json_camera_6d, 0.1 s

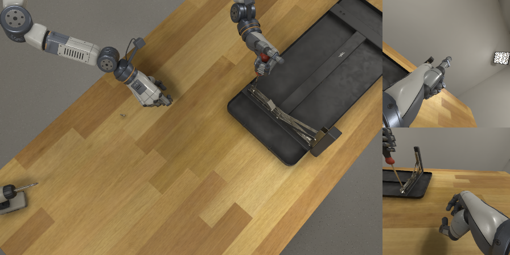R -76 -109 1211, 54 7 84, 47 80 -37, 9, tips 18 30 106, 18 64 108, 6 43 74, -10 40 66, -22 39 59. L 183 -140 1042, -35 90 -27, -93 -32 16, 0, tips 66 -95 80, 22 -36 65, 5 -33 66, -12 -32 66, -28 -38 70. Camera 1205, -3 -33 -94
{"right": {"position": [-0.076, -0.109, 1.211], "rotation": [0.698, -0.592, -0.403, 0.468, 0.803, -0.369], "gripper": 0.009, "thumb": [0.018, 0.030, 0.106], "index": [0.018, 0.064, 0.108], "middle": [0.006, 0.043, 0.074], "ring": [-0.010, 0.040, 0.066], "little": [-0.022, 0.039, 0.059]}, "left": {"position": [0.183, -0.140, 1.042], "rotation": [-0.056, -0.308, -0.950, -0.935, -0.318, 0.158], "gripper": 0.000, "thumb": [0.066, -0.095, 0.080], "index": [0.022, -0.036, 0.065], "middle": [0.005, -0.033, 0.066], "ring": [-0.012, -0.032, 0.066], "little": [-0.028, -0.038, 0.070]}}

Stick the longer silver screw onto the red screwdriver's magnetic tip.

{"right": {"position": [-0.075, -0.109, 1.211], "rotation": [0.698, -0.592, -0.402, 0.468, 0.803, -0.369], "gripper": 0.010, "thumb": [0.018, 0.029, 0.107], "index": [0.018, 0.064, 0.108], "middle": [0.006, 0.043, 0.073], "ring": [-0.010, 0.040, 0.066], "little": [-0.021, 0.040, 0.059]}, "left": {"position": [0.183, -0.140, 1.042], "rotation": [-0.054, -0.312, -0.949, -0.935, -0.317, 0.158], "gripper": 0.000, "thumb": [0.064, -0.096, 0.080], "index": [0.022, -0.039, 0.059], "middle": [0.005, -0.037, 0.059], "ring": [-0.011, -0.033, 0.062], "little": [-0.028, -0.038, 0.069]}}
